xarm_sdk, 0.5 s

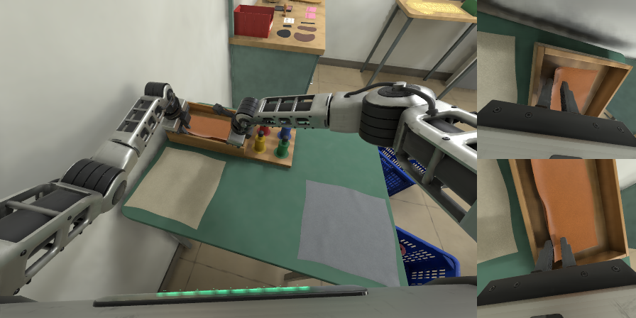R 566 6 48, 38 24 -89, 90 -29 31, 17. L 624 183 45, 30 -9 -95, 90 -29 31, 17. Base. Head -2 54. Camera 113 -3 542, 59 -2 -81, -3 -100 0
right.set_servo_cartesian([566.3, 5.6, 48.0, 160.8, -19.1, 78.5])
right.set_gripper_position(130)
left.set_servo_cartesian([623.7, 183.1, 44.8, 161.8, 0.0, 72.3])
left.set_gripper_position(131)
base.move(0.0, 0.0, 0.0)
head.move(-2.0, 54.0)

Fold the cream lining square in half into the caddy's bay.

right.set_servo_cartesian([563.4, 1.5, 81.2, 161.3, -19.0, 78.3])
right.set_gripper_position(154)
left.set_servo_cartesian([620.2, 179.8, 77.4, 162.3, 0.0, 72.3])
left.set_gripper_position(154)
base.move(0.2, 0.0, 0.0)
head.move(-2.1, 54.0)
